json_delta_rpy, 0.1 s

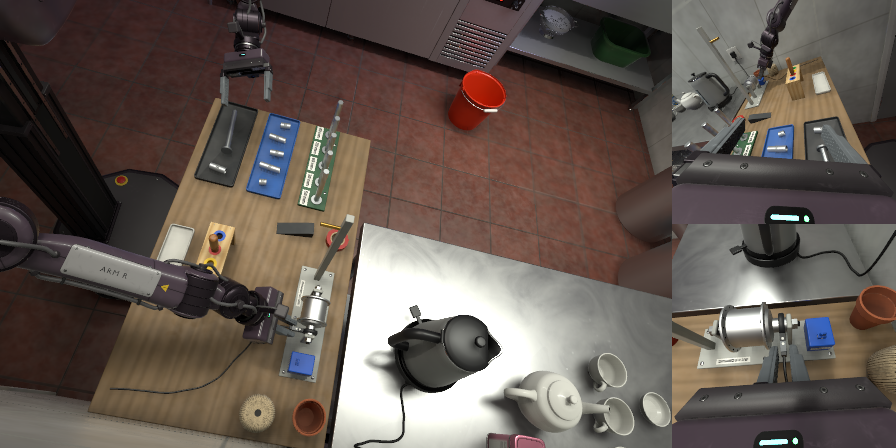R 615 -460 82, 67 -7 -74, -11 -99 0, 15. L 430 92 183, 12 -94 -33, -90 4 -43, 110. Base. Camera 532 -642 1005, 17 44 -88, 98 5 21

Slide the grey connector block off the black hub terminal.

{"right": {"grip": 0.00}}
